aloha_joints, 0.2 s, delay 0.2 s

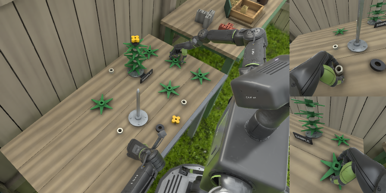R joints 63 89 -94 70 151 -36 -38, 411 -585 780, 8 41 -91, 98 -20 0, 38, tips 15 10 124, 15 83 125, 6 43 75, -10 40 66, -21 39 59. L joints 73 38 -109 130 17 -63 116, 368 15 775, -3 -40 -92, -100 8 0, 25, tips 15 -20 125, 15 -75 125, 6 -44 75, -10 -40 66, -21 -39 60. Torso joints 346. Base. Camera 199 407 1730, 23 -56 -80, -91 -41 2
[1.279, 0.665, -1.897, 2.262, 0.300, -1.103, 2.029, 0.26, 0.015, -0.020, 0.125, 0.015, -0.075, 0.125, 0.006, -0.044, 0.075, -0.010, -0.040, 0.066, -0.021, -0.039, 0.060, 1.103, 1.562, -1.649, 1.213, 2.643, -0.625, -0.669, 0.40, 0.015, 0.010, 0.124, 0.015, 0.083, 0.125, 0.006, 0.043, 0.075, -0.010, 0.040, 0.066, -0.021, 0.039, 0.059, 0.346, 0.000, 0.000, 0.000]

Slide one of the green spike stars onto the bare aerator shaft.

[1.279, 0.665, -1.897, 2.262, 0.300, -1.103, 2.029, 0.25, 0.015, -0.020, 0.125, 0.015, -0.075, 0.125, 0.006, -0.044, 0.075, -0.010, -0.040, 0.065, -0.021, -0.040, 0.059, 1.091, 1.551, -1.655, 1.201, 2.671, -0.618, -0.695, 0.40, 0.015, 0.010, 0.124, 0.015, 0.083, 0.125, 0.006, 0.043, 0.075, -0.010, 0.041, 0.066, -0.021, 0.039, 0.059, 0.346, 0.000, 0.000, 0.000]
